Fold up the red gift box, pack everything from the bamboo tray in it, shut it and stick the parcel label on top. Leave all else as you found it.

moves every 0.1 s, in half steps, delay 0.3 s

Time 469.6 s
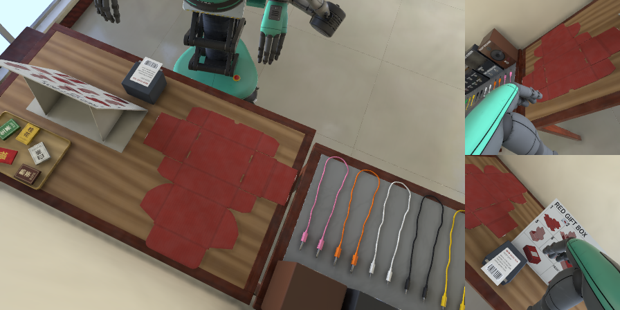C570 R420667435500600499482499402096t515488623i521606624m504606625r487607622l472604602e367675488 L534683412501600501518499598096t515512623i521394624m504394625r487393622l472396602e594695452

hold
R500494502 L500494502
R500482504e502484504 L500482504e500484504
R502466506498500500500e504470508 L500466504498500500500e500470510
R502452508e504458512 L502450506e498456516
R502446508e508454510 L502444506498500500500e496450514
R500438504e512450504 L500438504e490448508
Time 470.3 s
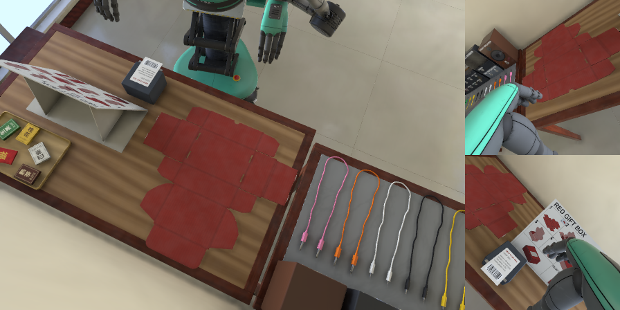C570 R420665436500600499482499402096t515488623i521606624m504606625r487607622l472604602e368674488 L534681412501600501518499598096t515512623i521394624m504394625r487393622l472396602e594694452

R500444500e512452504 L498444500e492448508
R500452498e508458506 L500454498e496452514
R500456500e506460508 L500456500e500454516
R500454500e508460508 L500452502e498454514
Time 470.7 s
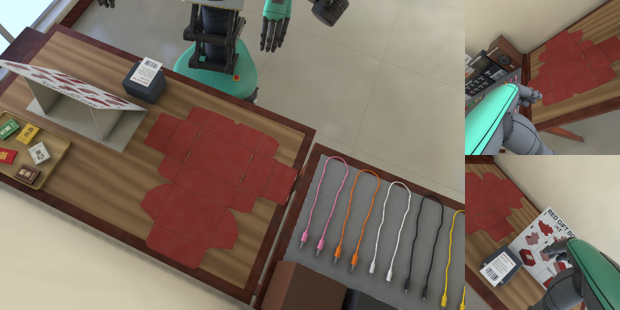C570 R421653437500600498482498402096t515488623i521606624m504606625r487607622l472604602e369665490 L534669413500600499518501598096t515512623i521394624m504394625r487393622l472396602e593684454

R500454500e508460508 L500452500e496454512
R500456500e506460508 L500458498e498454514
R500458498e506460508 L500458498e498456514
R500458498e508462506 L500458500e496456512
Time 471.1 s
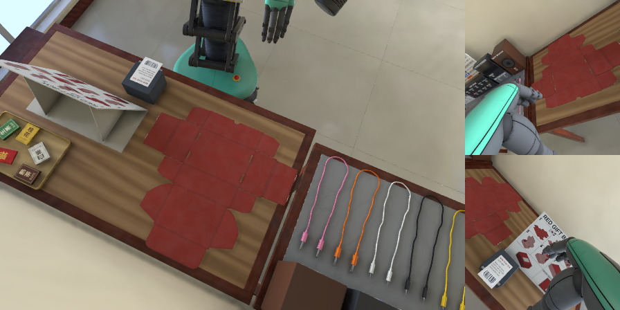C570 R421645437500600498482498402096t515488623i521606624m504606625r487607622l472604602e371656491 L534660413501600500518500598096t515512623i521394624m504394625r487393622l472396602e592674456

R500456498e508460506 L498456500e496454512
R500458500e508460506 L500458498e496456510
R500462498e506466506 L500462498e496462508
R498466496e506470504 L500466498502500500500e494466506
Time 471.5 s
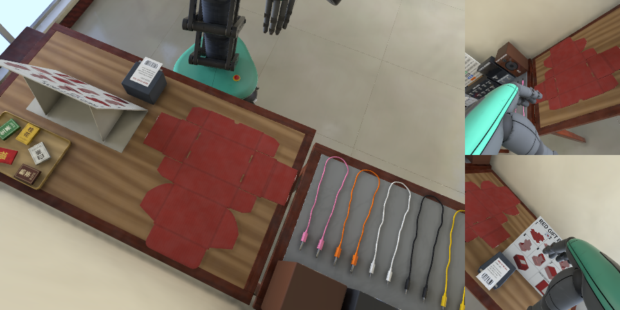C570 R421635436500600498482498402096t515488623i521606624m504606625r487607622l472604602e373648492 L534651412501600500518500598096t515512623i521394624m504394625r487393622l472396602e591665459

R498470496e504470506 L498470498e494468508
R500480498e502474510 L498480498e496474510
R500494498502500500500 L500492498e498490506
hold
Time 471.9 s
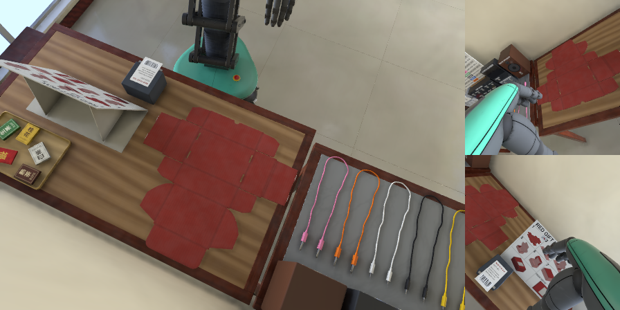C570 R420627436500600499482498402096t515488623i521606624m504606625r487607622l472604602e374641493 L534643412501600501518499598096t515512623i521394624m504394625r487393622l472396602e591657460

L500502498
hold
hold
hold
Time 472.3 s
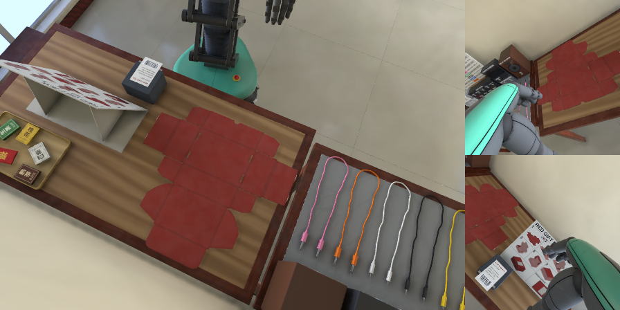C570 R420627436500600500482500402096t515488623i521606624m504606625r487607622l472604602e374638494 L534642412501600501518499598096t515512623i521394624m504394625r487393622l472396602e590655462

B501502499
B504507497
B510514494
B516523492
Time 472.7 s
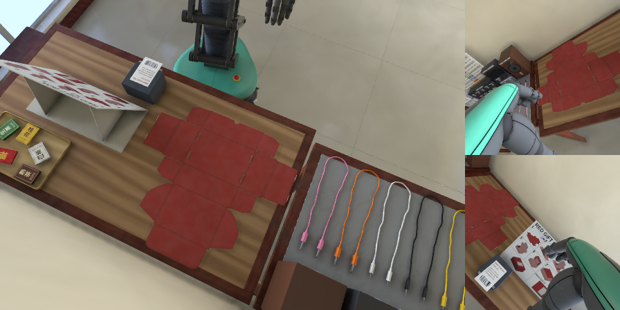C570 R420626435500600499482499402096t515488623i521606624m504606625r487607622l472604602e374638494 L534642412501600501518499598096t515512623i521394624m504394625r487393622l472396602e590655461

B521531489
B525538486
B530544482
B534549480
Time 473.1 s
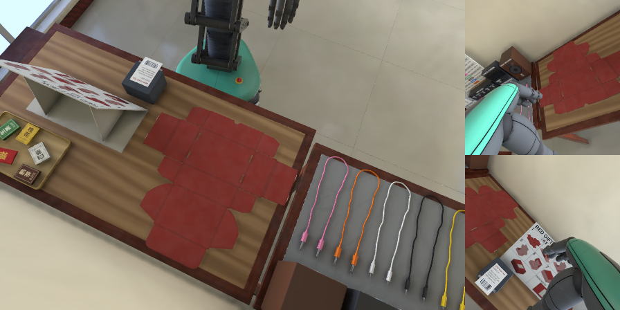C570 R423626432500600499480499402096t515488623i521606624m504606625r487607622l472604602e378638491 L536642406501600500520500598096t515512623i521394624m504394625r487393622l472396602e593655456

B537554479
B540558478
B542561476
R504498498 B544562475
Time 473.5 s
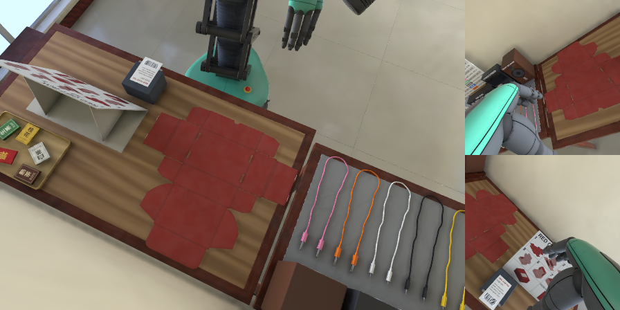C570 R434626419500600499475499403096t515488623i521606624m504606625r487607622l472604602e391638482 L546642388501600500525500597096t515512623i521394624m504394625r487393622l472396602e604655437

B543563476
B543562476
B541560477
B540557478
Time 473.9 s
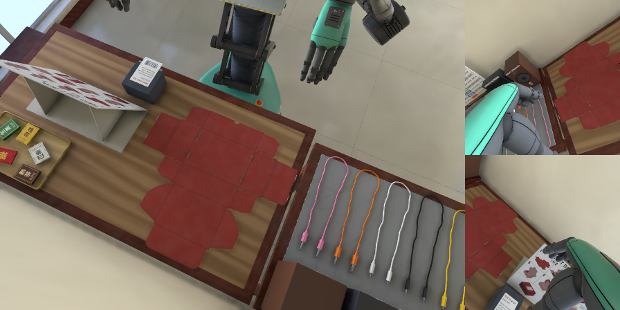C570 R447626402500600499469499405096t515488623i521606624m504606625r487607622l472604602e407638468 L556642363501600500531499595096t515512623i521394624m504394625r487393622l472396602e617655409

B537554479
B534549481
B529543483
B524536486
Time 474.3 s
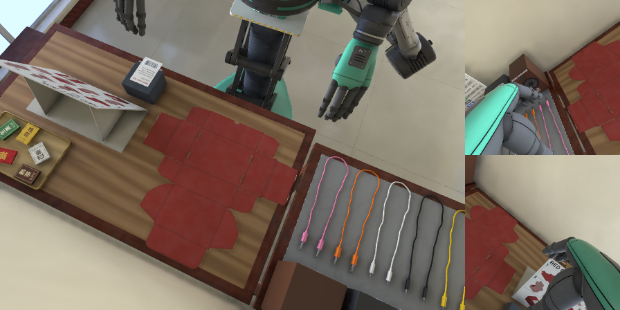C570 R459626384500600500463499407096t515488623i521606624m504606625r487607622l472604602e423637452 L565642339501600500537499593096t515512623i521394624m504394625r487393622l472396602e629655380

B519529489
B514521492
B509513495
hold
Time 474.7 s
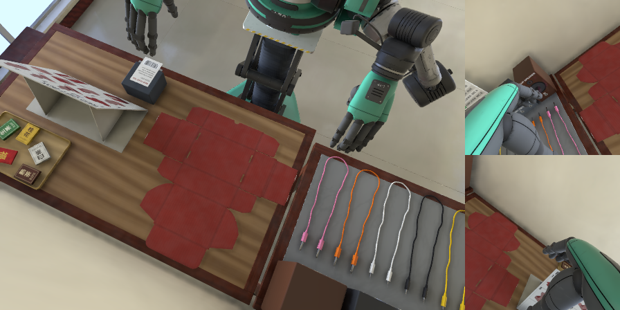C570 R466626371500600500459500409096t515488623i521606624m504606625r487607622l472604602e434637441 L570642321501600501541499591096t515512623i521394624m504394625r487393622l472396602e636655358

hold
hold
hold
hold
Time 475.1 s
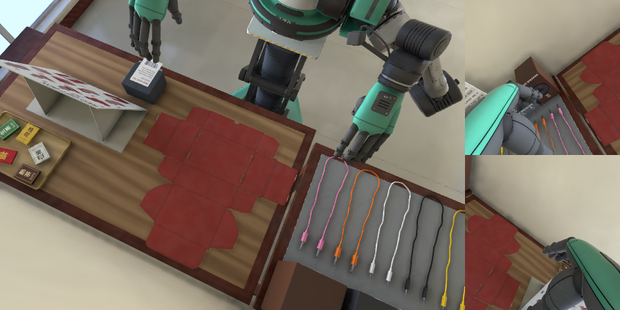C570 R468626367500600500458500409096t515488623i521606624m504606625r487607622l472604602e438637436 L571642316501600501542499591096t515512623i521394624m504394625r487393622l472396602e638655351

hold
hold
hold
R506532488500484500500t500501500i500499500m500499500r500499500l500499500e493510520 L480528491498512500500e518498510
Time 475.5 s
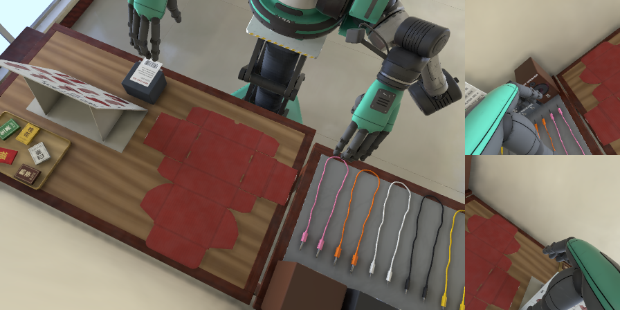C570 R468626368500600499458499409096t515488623i521606624m504606625r487607622l472604602e438637436 L571642317501600500542499591096t515512623i521394624m504394625r487393622l472396602e638655351

R511564474500468500500t500504501i500495501m500495500r500495500l500497502e485516538 L461558477498526502500e532498517
R513586464500460500500i500495501e483524542 L451576469498532504500e526510515
R513586464500460498500t500507501i500494501m500495500r500495500e489534528 L449576469498532504500e510526508
R513586462500460498500m500495500r500495500l500498501e492540516 L449576471498532504500e496536504
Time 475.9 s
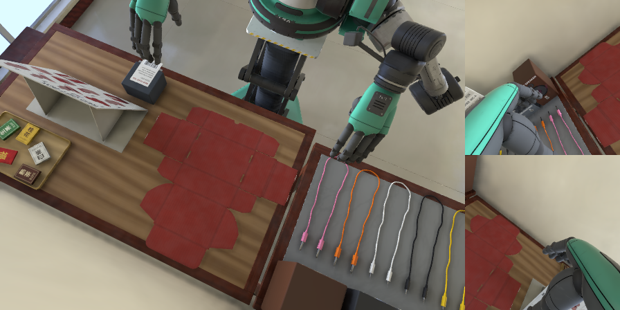C570 R468630366499600499464499407096t515489623i521605625m504606625r487606622l472603603e437638437 L569645315501600500547500588096t515512623i521394624m504394625r487393622l472396602e639654351

R513586464500460498500t500512502i500494501m500497500l500496502e496544510 L449576471498534504500e488544502
R515584466498460500500t500501500i500499500r500499500l500499501e500550502 L449576473498534506500
R515584466498458500500t500508501i500496500m500498500r500499500l500498501 L451576473496532506500
R515584464500458498500t500516500i500492501m500495500 L451576473496532504500
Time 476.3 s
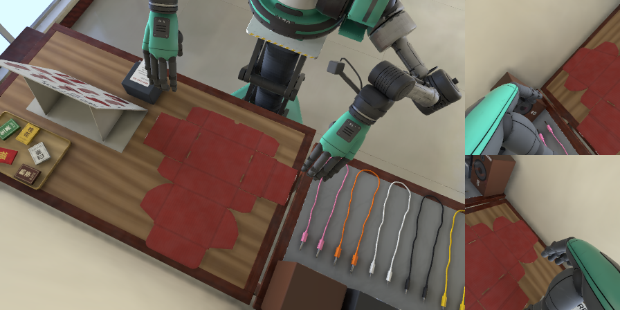C570 R471647359500600500491500400087t515496625i521598626m504599625r488599622l472600604e435644443 L559660309499600499565501576096t515512623i521394624m504394625r487393622l472396602e642658353

R513584464500460498500t500496499i500502499m500499500 L451576473496532504500
R513584464500460500500t500491499i500504499 L451576473498532504500
R513584464498460500500i500506499 L453576475498532504500
R515584466500460500500 L453574475496532504500
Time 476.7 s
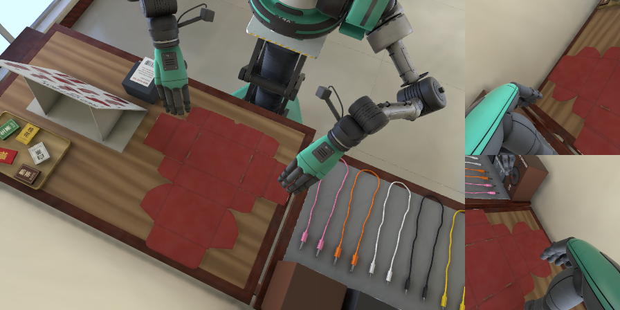C570 R474663352500600500519500402069t515509626i521591626m504595625r488597622l472597606e435653443 L549675304496600498581504559096t515512623i521394624m504394625r487393622l472396602e638666353

R515584466500460500500 L453574475496532504500
R515584466500460500500 L453574475498532504500
R515584464498460498500 L455574475498532504500
R513584464498460498500e523528465 L455576475496532504500
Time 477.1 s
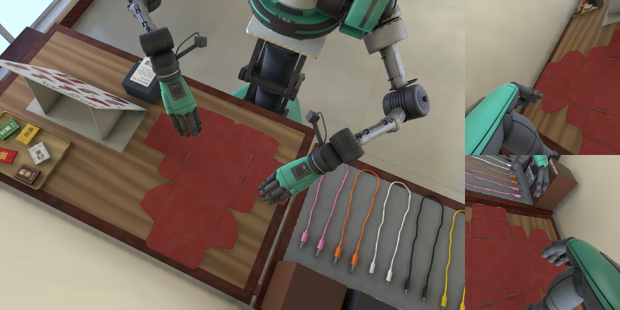C570 R476680344500600500546500411085t515497625i521597625m504597625r488597622l472596606e437661439 L540691299493600498592507540096t515512623i521394624m504394625r487393622l472396602e631672352

R513582464500460500500 L455576475496532504500
R513582466500460500500 L455574475496532504500
R515578468498462500500 L459568477498530504500
R509552480498476500500 L474544485498520502500
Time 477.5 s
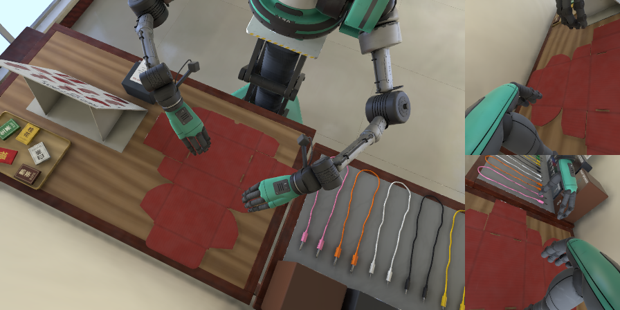C570 R479697337500600500569500427085t515496625i521597625m504597625r488597622l472596606e442668433 L530706293490599499598510518096t515512623i521394624m504394625r487393622l472396602e620677351

L490518494
R500498500
hold
R500498500500500500500
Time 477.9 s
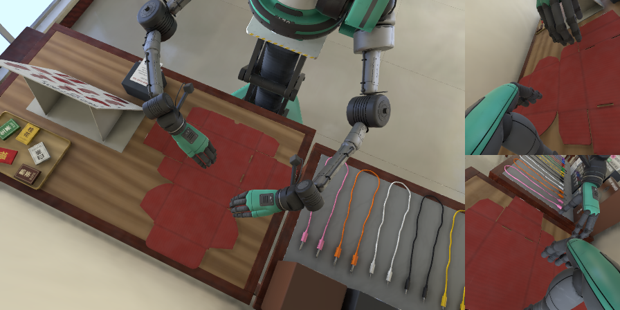C570 R481710331500600500582500443085t515496625i521597625m504597625r488597622l472596606e448672424 L524717289488599501599512501096t515512623i521394624m504394625r487393622l472396602e606679350

R500500500
Lm500501500
Li498500500m500515500r500508501l500501501
Li496500500m500547485r500538496l502520507
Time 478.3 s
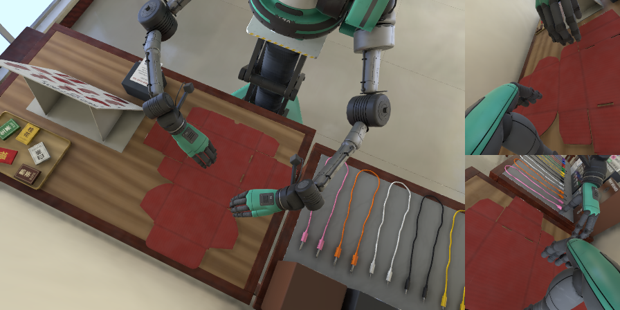C570 R481710331500600500582500443085t515496625i521597625m504597625r488597622l472596606e448672424 L524717290488599500599512501096t515512623i521394624m504394625r487393622l472396602e606679350

Li495500500m501555465r502563471l505552498
Lm502542453r502554450l507563471
Li498500500m502518464r502527451l505542452
Lr501505473
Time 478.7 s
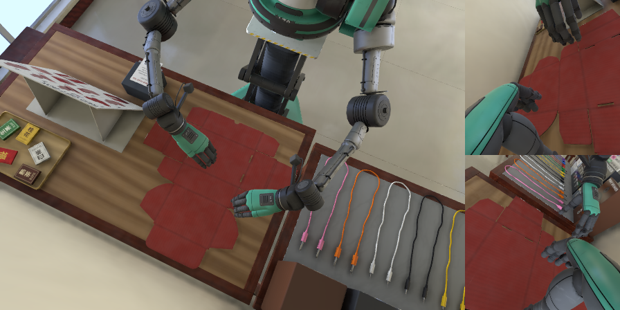C570 R482710331500600500582500443085t515496625i521597625m504597625r488597622l472596606e448672424 L524717290488599500599512501086t515512623i518395624m504427619r487418621l473408607e606679350

Ll500500482
Lr501500498
R502520498 L500520502t500495501i500505501m500500499r500500498l501499498
R504558496 L500558502500500498500t500489501i500511501
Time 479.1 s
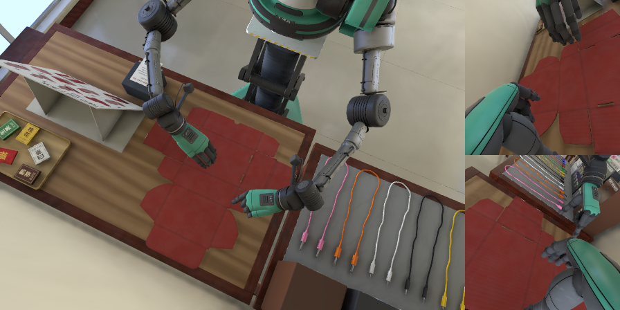C570 R481710331500600500582500443085t515496625i521597625m504597625r488597622l472596606e448672424 L524717289488599500599512501072t515512623i516395624m506456576r490460569l478462565e606679350

R506588496 L498588502500500496500t500488501i500511501
R504594496 L498592500t500489500i500512496
R504584496 L498576500498500498500t500490494i500513487
R502572498e514520498 L500562502498500498500t500488487i500514483
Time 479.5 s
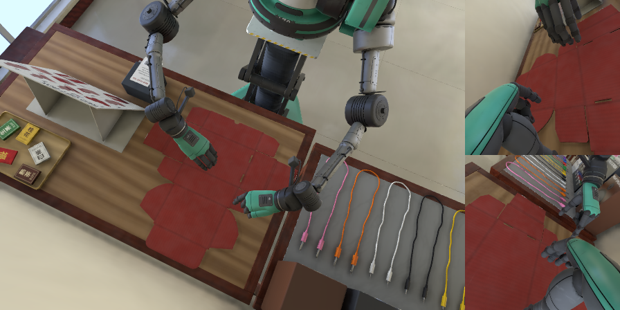C570 R482717331500600500582500443085t515496625i521597625m504597625r488597622l472596606e449674424 L524724290489599500599511501060t515505624i516403625m506456574r490460566l479461560e606680351

R502560500 L498548502t501489483i500506490
R500554500 L498540502t499496491i500503494
R500542502 L496530502500500500500t499498497i500499500
R500524502500500502500 Lt499496500i500504499m500500499r500500499l500500499
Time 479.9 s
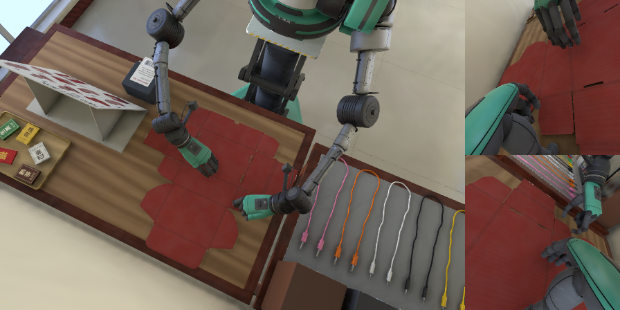C570 R483733330500600500582500443085t515496625i521597625m504597625r488597622l472596606e453680424 L523739290490600500600510501035t516489616i516421611m506456574r490460566l479461560e602684353

L500514500t501491499i501509497m500500497r500500497l500500497
Rm500502501 Lt502488498i502512495
Rt501501500 Lt502501499i500497500m500500501r500500501l500500501
Rm500503502 Li499492502r500500502l500500502
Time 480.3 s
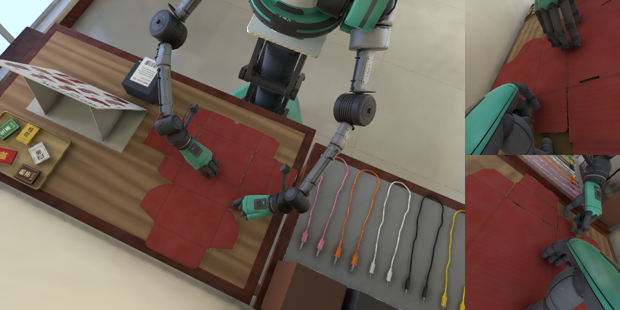C570 R483737330500600498582499443085t514496625i521597625m504596624r488597622l472596606e455682424 L523742290490600499600510501031t514485608i516422609m506456574r490460566l479461560e599685354

R498526502t501502500 L496506500t501508500i499492502
R500530500m500503502 L494506502t502508500
Rt501502500 L490506504
Rm499505502 L486506504t502505500
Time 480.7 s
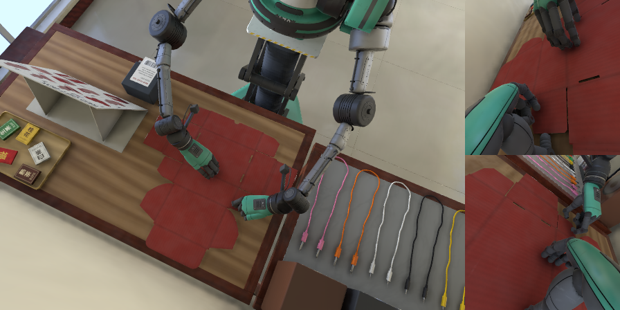C570 R483737329500600498582499443086t515496624i521597625m504596624r488597622l472596606e454682424 L523743290490600499600510501025t515480606i516423608m506456574r490460566l478461559e599685354

Rt501504501 L484508504
Rt501505501m499507503 L482508506
Lt502501499
Rt501506501m499508502 Lt503499499
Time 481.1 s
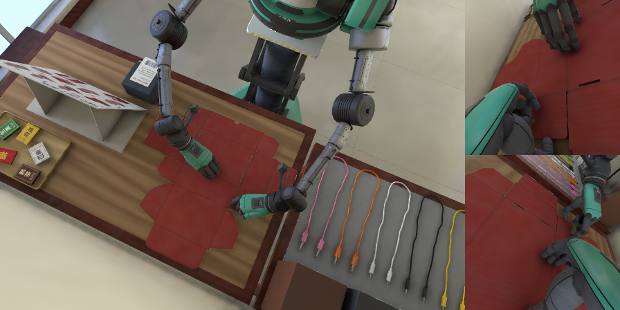C570 R483737329501600497582498443087t515494624i521597625m505594624r488597622l472596606e455683424 L521743291491600499600509501032t515486607i516422608m506456574r490460566l478461559e598685354

Rt501507501m499509502 L490510502
Rm499510502 Lt504497498
Rt500507502m498511502 Lt504496498
Rt500508502 L492508500
Rm498511501 L496506500502500506500t504496498
Rm498512501 L496494498502500508500t504496497
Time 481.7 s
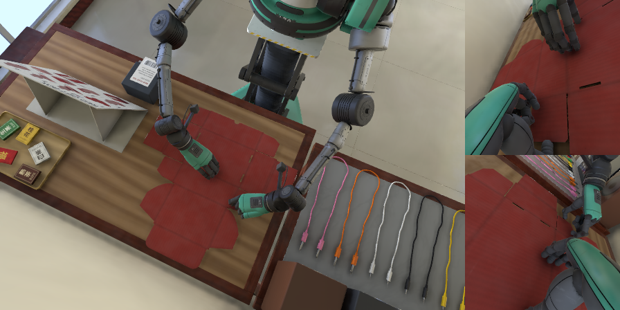C570 R483737329501600497582497443086t515494624i521597625m505594625r488597622l472596606e455683424 L521742291491600499600509501034t514488608i516422608m506456574r490460566l478461559e598685354

Rm498512501 L494478500t504496497
Rt500507501m498513501 L482456504502500508500e520494495
Rt500508501 L470442511500500516500
Rm497513500 L458442517501500524500
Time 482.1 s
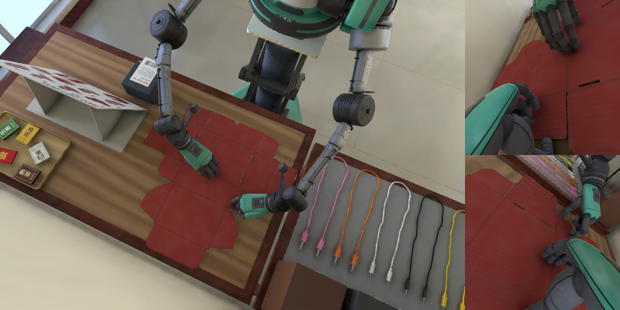C570 R483737329501600497582497443085t515495624i521597625m504595626r488597622l472596606e455683424 L521743291489599499599511500031t515485607i516422608m506456574r490460566l478461559e599686354

Rm497514500 L451452521503498530500
L443472525503498528500
Rm498514500 L437492526503496524500t502500499
L433512526502490516500t501503500
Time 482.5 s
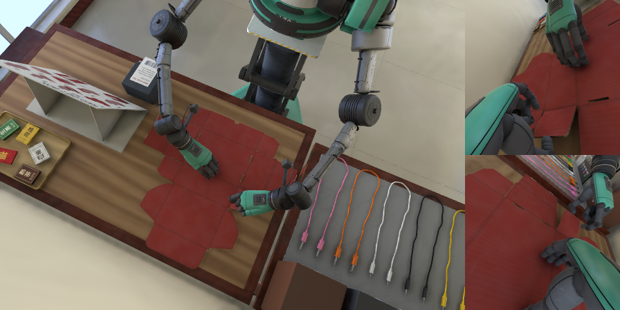C570 R483737329501600497582498443085t515496625i521597625m504595626r488597622l472596606e454683424 L519731292480598498598520500029t517483606i516422608m506456574r490460566l478461559e603686354

Rm498514500 L433532524502482510500t500505501
L436548520500476504500t499507502
L442540513500470504500t499505501
Rt500506500 L452544511500466502500t499504500
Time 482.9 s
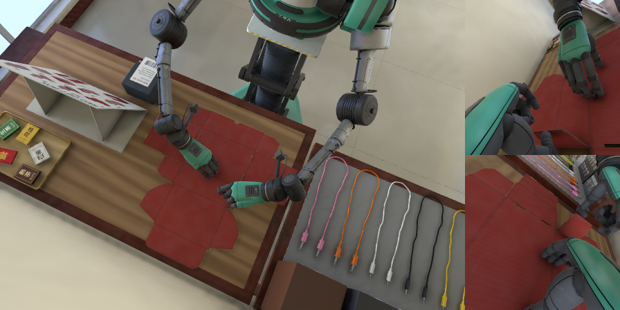C570 R483737330501600497582498443084t514497625i521597625m504597625r488597622l472596606e455682424 L507724298464593498593536503023t519477604i516422608m506456574r490460566l478461559e602689356

L460554509500464502500t498503500
Rt500505500m498511500 L470546505500472502500
L484528500t499501499
Rt500506501m498510500 L496510496498494500500
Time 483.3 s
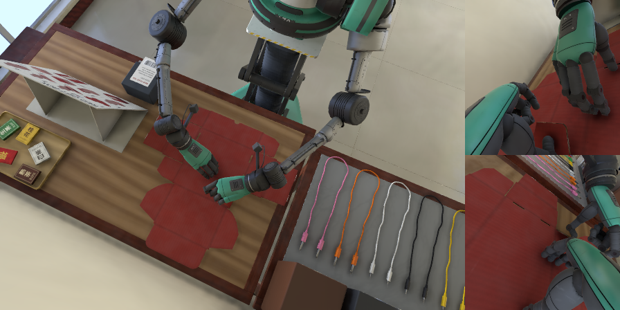C570 R483737329501600498582498443085t515497625i521597625m504599625r488597622l472596606e454682424 L496733301464593492591537521030t518485607i516422608m506456574r490460566l478461559e599694360

Lt500500499
hold
Rm498509500 L500504494502500498500
Rt500506502 L508468490504500492500t501500499e510480482
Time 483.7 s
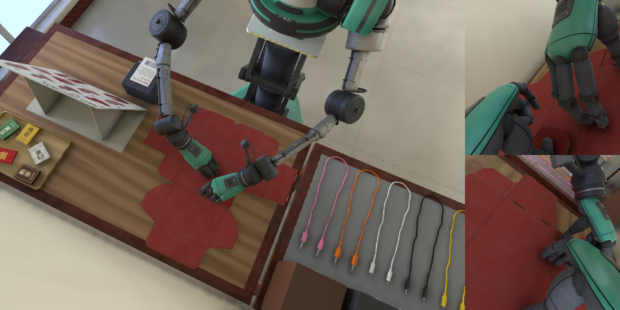C570 R483737329501600497582498443086t515497624i521597625m504599625r488597622l472596606e455683424 L492738302465593486587538532031t515485607i516422608m506456574r490460566l478461559e598697363

Rm499508501 L518426486508500486500
Rm499507501 L534402485508500482500
L546414493509498480500
Rt499505501i500498501m500501501 L560436504509496480500t500501500
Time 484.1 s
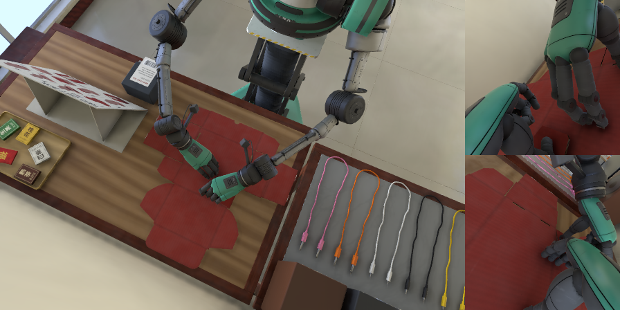C570 R483737329501600498582498443087t515496624i521597625m503600625r488597622l472596606e455682424 L493737302467594487588535533030t515484607i516422608m506456574r490460566l478461559e598696362

Rt500510501i500494501m500497500 L570458518508492482500t499500500
Rt500517501i500491501m500495500 L579482538508488486500t499500500
Rt500521502i500491501m500495501 L575500556506482490500t500499500
Rt500520502i500492501 L566514574506478494500t501500500
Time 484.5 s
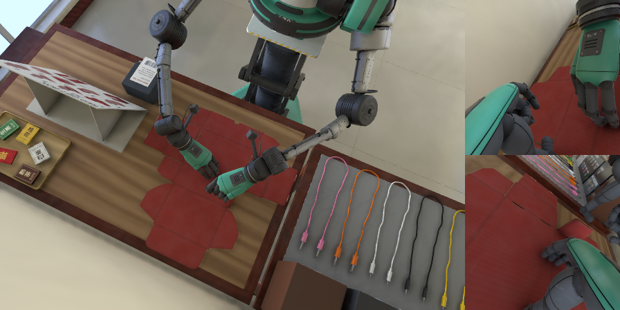C570 R483737329501600498582498443087t516496625i521597626m504599625r488597622l472596606e455682424 L502719302479597491591523535030t516484607i516422608m506456574r490460566l478461559e604689356

Rt500516502i500494501 L552520587504474496500
Rt500512501i500496500m500497501 L542524597504472496500
Rt500510501i500497500m500498501 L533526603504470496500
Rt500509501 L525530603504470498500e529530541
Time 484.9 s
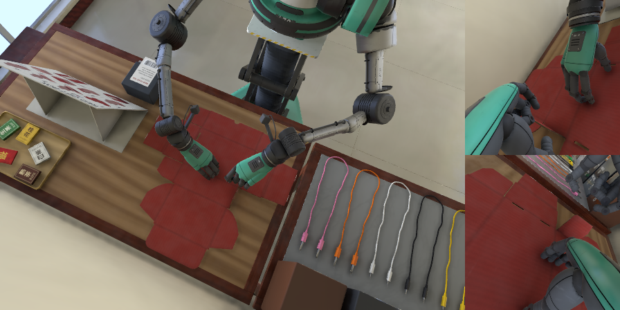C570 R483737329500600498582499443083t515497625i521594626m504597625r488597622l472596606e455682423 L517717312487599492587515546029t516484607i516422608m506456574r490460566l478461559e619691359

Rt500507501i500499501 L515534604504470498500e513534542
Rt500505500m500499501 L501540602504472498500e491540542
Rt500504500i500501500 L485542600504472498500e471548545
Ri500500499 L474546597504474496500
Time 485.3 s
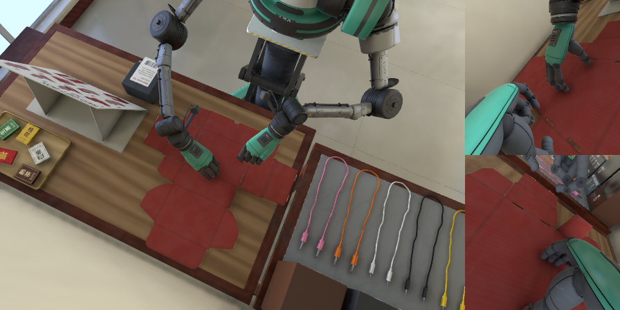C570 R483737329500600498582499443083t515498625i521594626m504597625r488597622l472596606e455682423 L524722333490599491576514563030t516484607i516422608m506456574r490460566l478461559e629697368

L470548589502476496500
Rt500503501i500501500 L474552575502480498500
Rt500503501 L477554557502486498500
Rt500502500 L483556534502490498500
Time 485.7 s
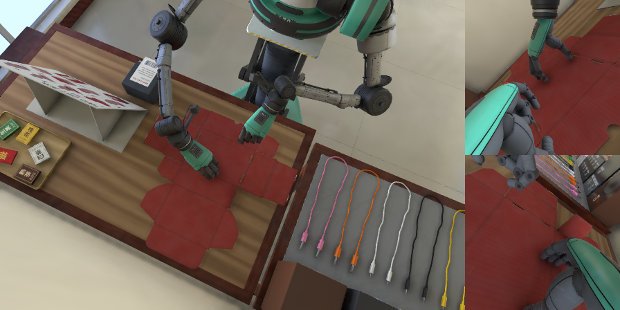C570 R483737329500600498582499443083t515497624i521594626m504597625r488597622l472596606e455682423 L523729353492599491563512577030t516484607i516422608m506456574r490460566l478461559e625706377

Ri500502500 L488554516
Rt500501500 L494536506
hold
hold
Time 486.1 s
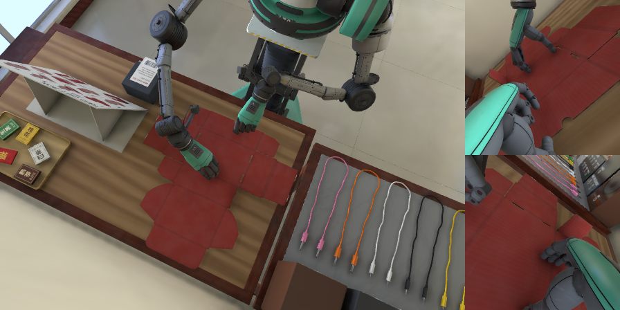C570 R483737329500600498582499443083t515497625i521594626m504597625r488597622l472596606e455682423 L519740365495599491554510583030t516484607i516422608m506456574r490460566l478461559e618712385

Rm500500501 Lt500501500
Rt500501500
R498530504 L496506496
R500530500 L492506494
L490506492
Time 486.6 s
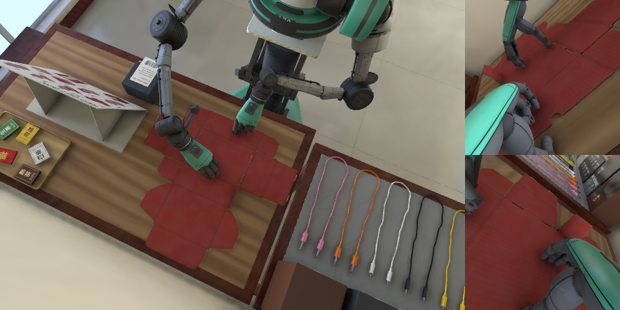C570 R483737329501600498582499443083t515497624i521594626m504597625r488597622l472596606e455682423 L518743367495599492554510584029t516483607i516422608m506456574r490460566l478461559e618713386

L490506486
L489506480
L489506476t502501500
L491506480
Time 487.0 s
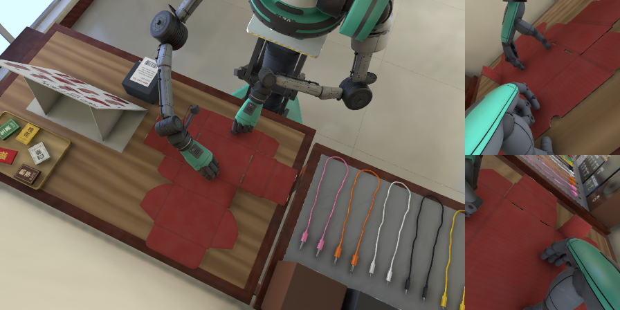C570 R484737329501600498582498443083t515496624i521594626m504596625r488597622l472596606e455682423 L517743366495600492554510584030t515484607i516422608m506456574r490460566l478461559e617713386

hold
hold
hold
L498504492498500502500
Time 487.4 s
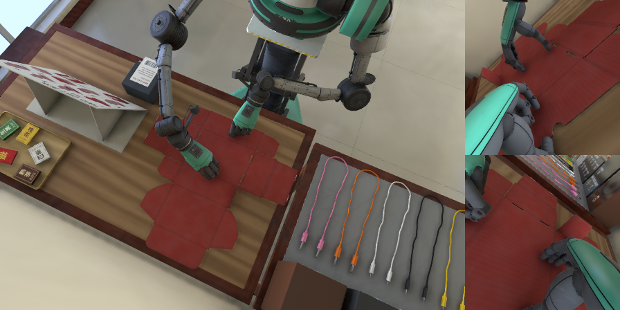C570 R484737329501600498582498443083t515496624i521593626m504596625r488597622l472596606e455682423 L515743364495600492554510584030t516485607i516422608m506456574r490460566l478461559e615713385

L498500490496500504500t501499500
L498494490t500499500
L498486490e500496490
L498480490498500500500t500498499e496494488
L496474488t499497499
L491456478492500506500t499497498
